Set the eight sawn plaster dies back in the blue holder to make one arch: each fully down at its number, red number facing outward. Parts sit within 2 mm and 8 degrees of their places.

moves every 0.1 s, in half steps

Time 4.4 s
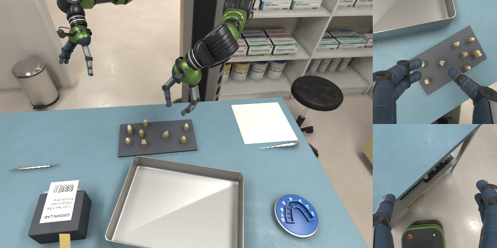C548 R397641449475587458415501553126t500425646i512574647m488574647e453596545 L495634387476592470413494549041t500530646i512471647m488471647e551594478

B499531442
B499528447
B499524454
B499521462
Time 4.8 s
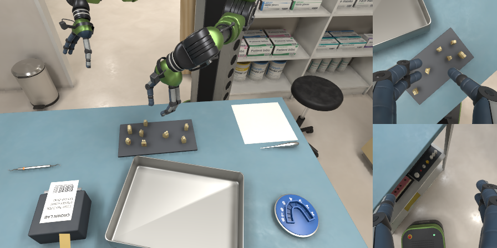C548 R394641464469587462425501566126t500425646i512574647m488574647e464596550 L481634386472592474422493562041t500530646i512471647m488471647e550594467

B499516470
B500512478
B500508486
hold
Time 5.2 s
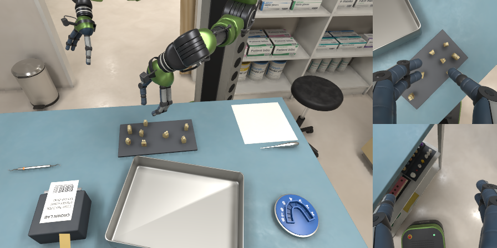C548 R393641469467587464429501570126t500425646i512574647m488574647e470596551 L476634387470592476425493566041t500530646i512471647m488471647e549594463

hold
hold
hold
hold
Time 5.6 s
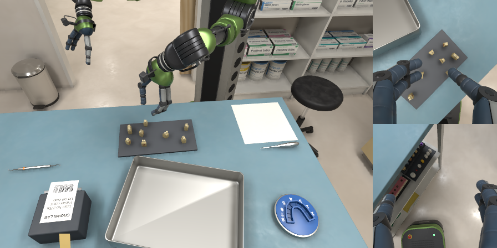C548 R393641469467587464429502570126t500425646i512574647m488574647e470596551 L476634387470592476425494566041t500530646i512471647m488471647e549594463

hold
L500490500504492502500
L497482501506482501500
L494476504511472501500
